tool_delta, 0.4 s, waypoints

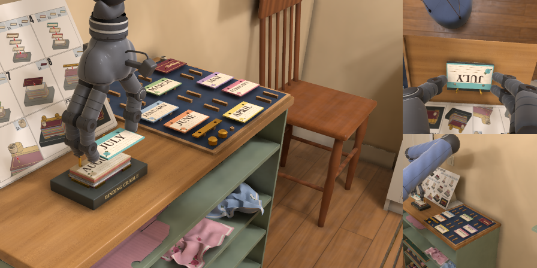R -126 444 821, 0 100 0, -52 0 -85, 95, tips 0 -61 177, 15 57 178, -15 58 178. Camera 1346, 3 46 89, 100 -7 0

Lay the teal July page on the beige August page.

R479500504500500499485t500508500i500493500m500493500
